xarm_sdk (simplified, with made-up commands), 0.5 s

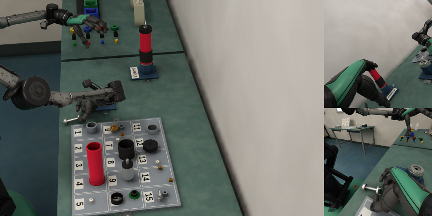R 414 -114 17, -59 13 -79, 22 97 -1, 24, tips 16 20 107, 17 74 108, 7 44 75, -10 40 66, -21 39 60. L 620 166 154, 39 -60 -70, -39 59 -71, 96, tips 15 12 123, 21 -106 124, 4 -106 125, -12 -107 122, -28 -104 102. Base. Camera -124 -1665 1184, 41 71 -58, 86 -50 0
right.set_servo_cartesian([413.8, -114.0, 17.3, -179.6, -37.5, 166.9])
right.set_gripper_position(212)
right.move_thumb(16.2, 19.7, 106.7)
right.move_index(16.6, 73.8, 107.9)
right.move_middle(6.5, 43.6, 74.6)
right.move_ring(-9.8, 40.1, 66.1)
right.move_little(-21.3, 39.0, 60.0)
left.set_servo_cartesian([620.3, 165.5, 154.1, -134.6, -0.2, -146.7])
left.set_gripper_position(850)
left.move_thumb(15.1, 12.0, 123.1)
left.move_index(21.1, -105.7, 124.2)
left.move_middle(4.0, -106.2, 125.3)
left.move_ring(-12.5, -106.9, 121.5)
left.move_little(-28.1, -104.4, 102.2)
base.move(0.0, 0.0, 0.0)

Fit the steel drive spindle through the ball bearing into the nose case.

right.set_servo_cartesian([414.2, -114.0, 2.8, -179.6, -37.3, 166.8])
right.set_gripper_position(216)
right.move_thumb(16.2, 18.8, 107.0)
right.move_index(16.4, 74.6, 108.0)
right.move_middle(6.5, 43.6, 74.7)
right.move_ring(-10.5, 40.1, 65.4)
right.move_little(-21.1, 39.1, 60.1)
left.set_servo_cartesian([620.1, 165.5, 154.2, -134.6, -0.2, -146.7])
base.move(0.0, 0.1, 0.0)
